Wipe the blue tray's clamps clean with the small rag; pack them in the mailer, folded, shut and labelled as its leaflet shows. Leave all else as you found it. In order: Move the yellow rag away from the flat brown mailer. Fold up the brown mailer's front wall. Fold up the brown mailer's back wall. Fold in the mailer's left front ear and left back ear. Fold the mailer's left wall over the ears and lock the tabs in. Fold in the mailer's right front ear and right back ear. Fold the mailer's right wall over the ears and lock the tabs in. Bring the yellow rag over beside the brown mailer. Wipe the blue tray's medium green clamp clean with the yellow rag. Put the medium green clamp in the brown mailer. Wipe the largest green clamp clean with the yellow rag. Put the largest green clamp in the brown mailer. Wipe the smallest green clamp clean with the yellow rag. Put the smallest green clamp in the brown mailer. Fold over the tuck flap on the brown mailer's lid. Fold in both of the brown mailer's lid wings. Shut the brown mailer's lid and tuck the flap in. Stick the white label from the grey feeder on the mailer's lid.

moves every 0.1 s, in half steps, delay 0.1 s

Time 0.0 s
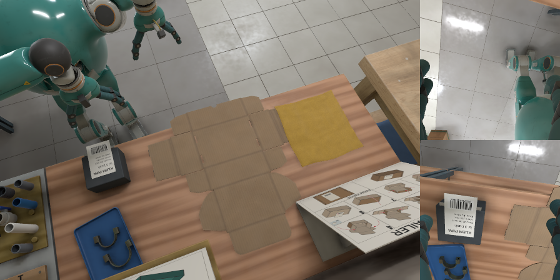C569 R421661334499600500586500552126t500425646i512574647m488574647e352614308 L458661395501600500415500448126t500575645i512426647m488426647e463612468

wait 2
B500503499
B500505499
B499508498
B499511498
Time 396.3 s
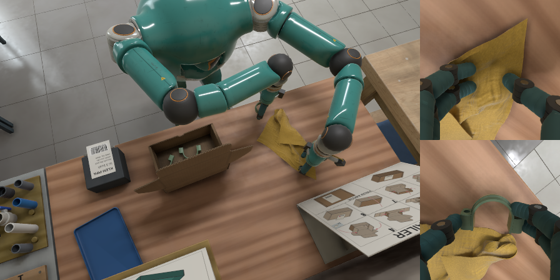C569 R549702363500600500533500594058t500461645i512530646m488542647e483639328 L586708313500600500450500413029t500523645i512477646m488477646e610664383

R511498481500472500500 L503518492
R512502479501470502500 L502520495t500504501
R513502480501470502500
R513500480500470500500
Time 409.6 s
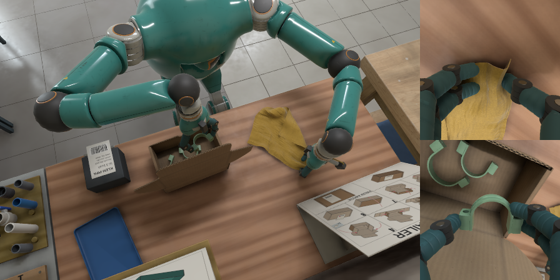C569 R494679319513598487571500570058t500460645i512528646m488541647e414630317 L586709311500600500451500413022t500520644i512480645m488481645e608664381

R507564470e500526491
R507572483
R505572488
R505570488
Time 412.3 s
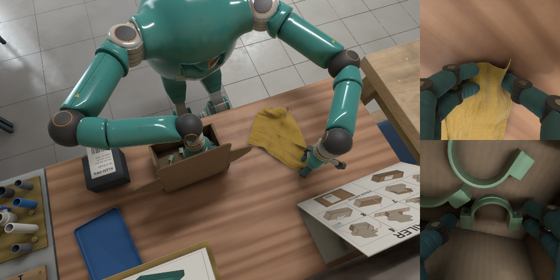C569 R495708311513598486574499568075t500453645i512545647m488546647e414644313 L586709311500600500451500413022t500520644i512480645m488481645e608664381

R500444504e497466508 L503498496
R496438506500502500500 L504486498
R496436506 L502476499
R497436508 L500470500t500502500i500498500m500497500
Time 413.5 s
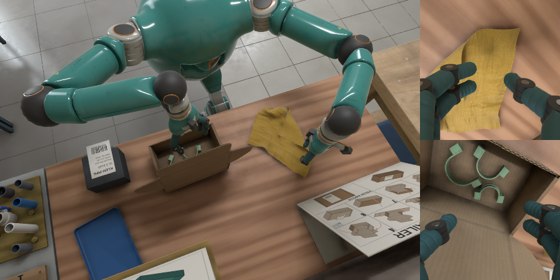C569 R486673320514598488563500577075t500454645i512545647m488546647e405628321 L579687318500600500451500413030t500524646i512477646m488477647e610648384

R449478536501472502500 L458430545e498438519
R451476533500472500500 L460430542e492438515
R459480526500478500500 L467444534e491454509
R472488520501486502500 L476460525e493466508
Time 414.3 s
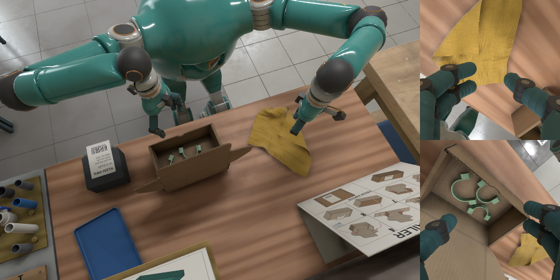C569 R471666331517598492539501592075t500453645i512545647m488546647e390628330 L567666331500600500451499413030t500524646i512477646m488477647e608630389

L500500500
hold
R498500501
hold
R498498501
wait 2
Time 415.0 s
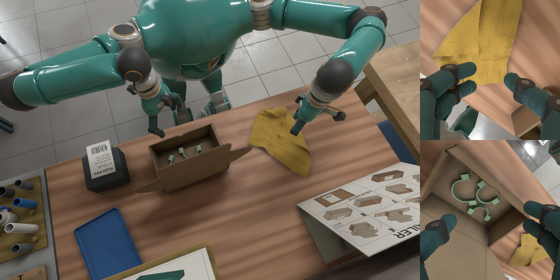C569 R471665331517598492539500592075t500454645i512545647m488546647e389628330 L567666331500600500450500413030t500524646i512477646m488477647e608631389

hold
B498498500
B492493500
B484486501
B476479501
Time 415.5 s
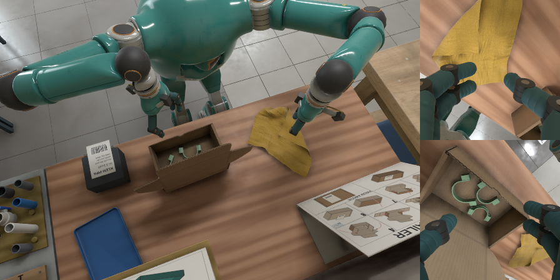C569 R470665331517598493539500592075t500453645i512545647m488546647e388628331 L566667332499600500451500413030t500524646i512477646m488477647e607631390

B469474501
B464470501
R499500503 B462468501
B463467501
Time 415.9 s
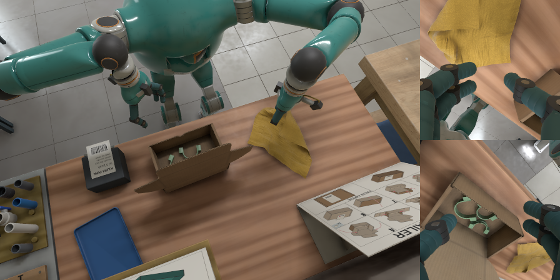C569 R456665340517598493539500592075t500454645i512545647m488546647e374628339 L551666340500600500451500413030t500524646i512477646m488477647e592631398

B465469501
B469473501
B474478500
B482484500
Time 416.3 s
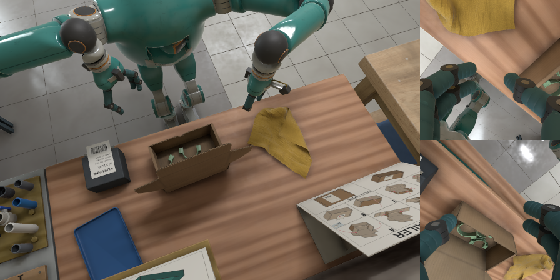C569 R437665350517598492538500592075t500453645i512545647m488546647e356628349 L533666351500600500451500413030t500524646i512477646m488477647e574631409

B490491500
hold
hold
hold
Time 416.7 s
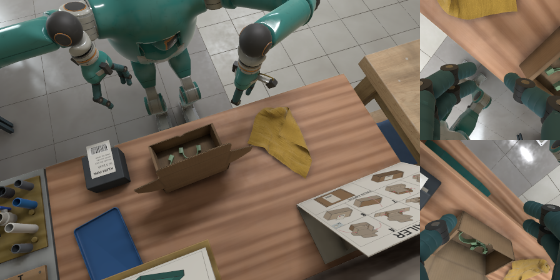C569 R431665353517598492538500592075t500453645i512545647m488546647e349628352 L526666354500600500451500413030t500524646i512477646m488477647e568631412

hold
hold
hold
hold
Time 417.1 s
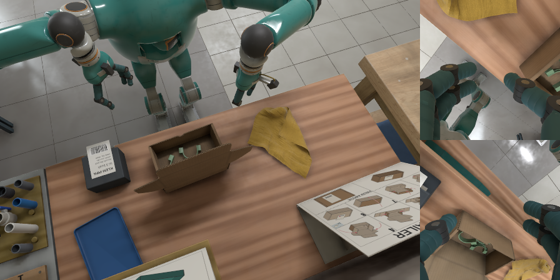C569 R431665353517598492539500592075t500453645i512545647m488546647e350628352 L527666354500600500451500413030t500524646i512477646m488477647e568631412

R506502490495486503500t500507500i500493500m500493500 L499496494500496509500t500502500i500498500m500498500
R511506481491472504500t500512500i500488500m500488500 L498490487502490517500
R515508472488460508500t500512500i500488500m500488500 L499488480502486523500
R520508468485454510500t500512500i500488500m500488500 L498486479500484527500
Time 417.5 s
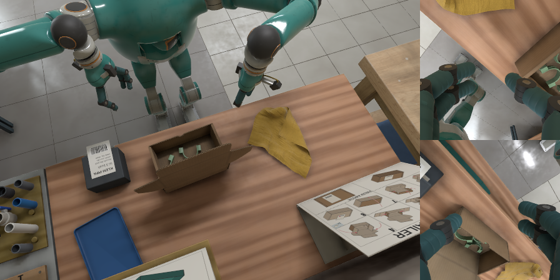C569 R433666350516598491525505597059t500462645i512537647m488538647e351628351 L526665352491600500456496411034t500526646i512476646m488476647e568631412

R521508465482452509500t500504500i500497500m500496500 L498484477501482529500
R519510466482450509500t500508499i500493499m500493499 L498484479501482530500
R519510466485450510500t500503500i500496500m500496500 L496484478501482530500
R519510466485452510500t500504500i500495500m500495500e517502489 L498486479501482529500
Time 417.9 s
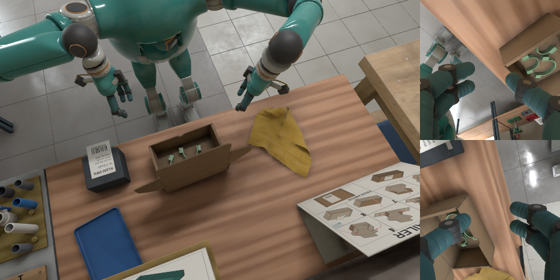C569 R438668342513598484482518597039t500472645i512528646m488528646e358630345 L525661347467594498471488405034t500526646i512475646m488475647e569634412

R519508466482452509500t500509498i500493499m500492499 L498486479501482529500
R519508466482450509500t500502500i500498500m500498500 L497486479501482530500
R519510466484450508500 L496486478501482530500
R519510466484450508500t500497501 L498486477501482529500
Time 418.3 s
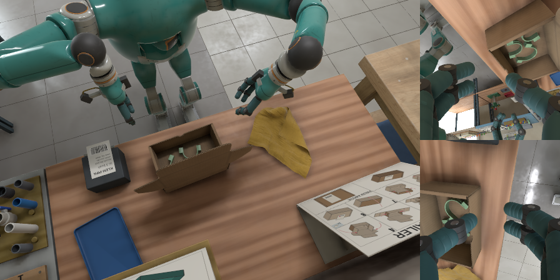C569 R441670335514597478451526583030t500476645i512524646m488524646e361631344 L524658342449586494486485402034t500526646i512475646m488475647e570636412

R519508466482450509500 L497486479501482529500
R519508466482452509500i500501500 L497486479501482530500
R519510466482452509500 L497486479501482530500
R517510467483450511500 L497488479501482529500
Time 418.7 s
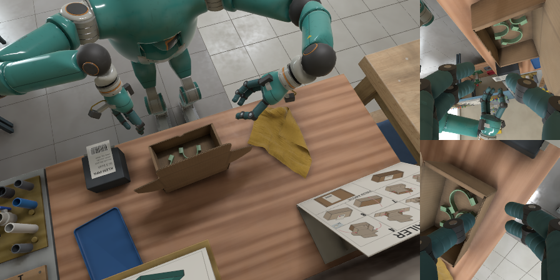C569 R446672327517594472423531556033t500474645i512525647m488525647e363634342 L523654337432573487502485401034t500526646i512475646m488475647e572640413

R517508467485450510500 L497486479501482529500
R519508466484450508500e499506498 L497486479501484530500
R519510466484450508500 L496488478501484530500
R518510464482452509500 L496486478501482530500
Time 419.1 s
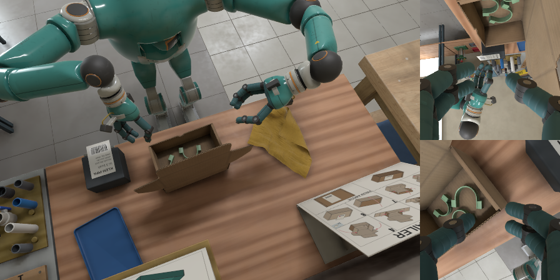C569 R450674320522592468406529519033t500474645i512525647m488525647e364636340 L522651333420556478518488402034t500526646i512475646m488475647e574644415

R516510465482452509500 L495488480501482529500
R516510465484450508500 L495488480501482529500e511516514
R519512466485450510500 L497488475501482530500e508514512
R519518466485454510500 L497488466501484529500
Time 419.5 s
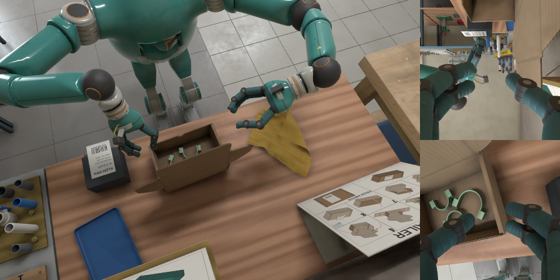C569 R454676312528590467405523479033t500474645i512525647m488525647e364639340 L521647327413538467533495406034t500526646i512475646m488475647e576648417

R515534472489470505500 L501492444500490518500
R509548478494486501500 L503496425500494509500
R504546485498494501500 L502500430
R503534492 L503502447
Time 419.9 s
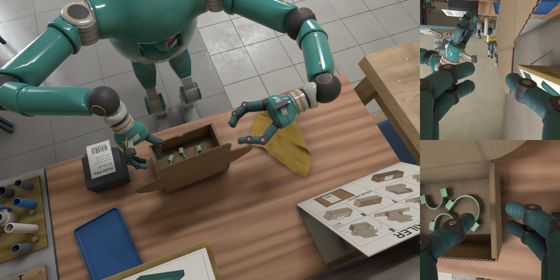C569 R457685306532589467410517460033t500474645i512525647m488525647e366643338 L521646314412527462540500408034t500526646i512475646m488475647e572651410

R502518499 L505500473
L501500493
R500500500
hold
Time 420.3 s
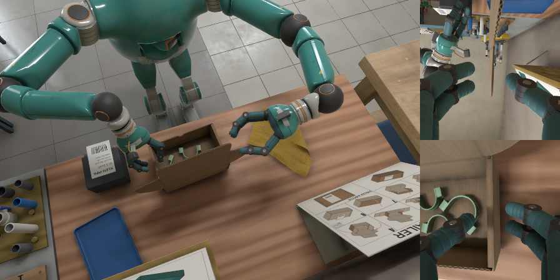C569 R457688306532589467410517459033t500474645i512525647m488525647e366645338 L521646309412527461540500408034t500526646i512475646m488475647e567651403

R500502500t500504500i500496500m500496500 L497500499t500495500i500504500m500504500
R501512502i500495500m500495500 L487500495t500494500i500505500m500505500
R504526503500502500500t500504500i500495500m500495500 L473500491t500494500m500505500
R504534503t500504500i500495500m500495500e502504499 L464500486499502498500t500494500i500505500m500505500
